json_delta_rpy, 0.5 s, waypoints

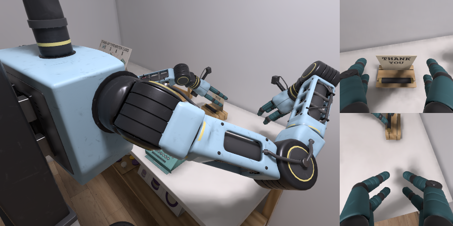R 567 -339 145, 24 47 -85, 91 -41 3, 25, tips 19 -20 131, 19 20 131, -19 20 131, -19 -21 131. L 655 -78 116, 72 -33 -61, -42 -91 0, 112, tips 19 66 131, 19 -66 131, -19 -66 131, -19 66 131. Base. Camera -124 -438 528, 67 54 -52, 62 -79 -2

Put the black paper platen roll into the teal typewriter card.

{"right": {"position": {"x": 0.1, "y": 0.0, "z": -0.1}, "index": {"index_x": 0.0, "index_y": 0.1, "index_z": -0.1}, "middle": {"middle_x": 0.0, "middle_y": 0.1, "middle_z": 0.0}, "ring": {"ring_x": 0.0, "ring_y": -0.1, "ring_z": 0.0}}, "left": {"position": {"x": -4.1, "y": 0.1, "z": -14.3}, "rotation": {"roll": 0.1, "pitch": 0.1, "yaw": 0.4}, "thumb": {"thumb_x": 0.0, "thumb_y": 0.1, "thumb_z": 0.0}, "index": {"index_x": 0.0, "index_y": -0.2, "index_z": -0.1}, "middle": {"middle_x": 0.0, "middle_y": 0.5, "middle_z": -0.1}, "ring": {"ring_x": 0.0, "ring_y": 0.1, "ring_z": -0.6}}, "base": {"forward": -0.1, "left": 0.0, "turn_left": 0.0}}
